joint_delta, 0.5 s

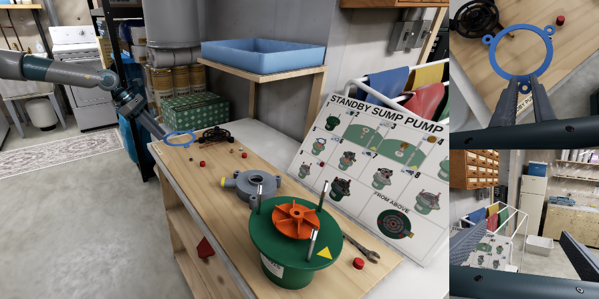R joints 46 75 8 141 -116 72 47, 520 -380 537, 98 19 -7, 18 -98 -3, 128. L joints 71 97 -86 111 -79 42 -25, 505 541 84, 49 -30 -81, -52 -85 0, 21. Torso joints 661. Base. Camera 298 -293 491, 44 74 -50, 86 -52 -1

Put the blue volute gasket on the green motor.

L534448601633421613687479 B500500500
